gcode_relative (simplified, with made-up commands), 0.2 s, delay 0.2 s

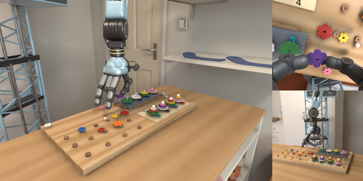R 598 -67 91, 0 0 -100, -29 -96 0, 28, tips 0 -27 158, 30 100 173, 0 24 160, -30 101 174. Camera 895 -757 373, -28 90 -32, 95 30 -1

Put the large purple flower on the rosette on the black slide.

G91 G1 X7.1 Y19.4 Z1.7 A0.0 B-0.2 C7.9 S13.2
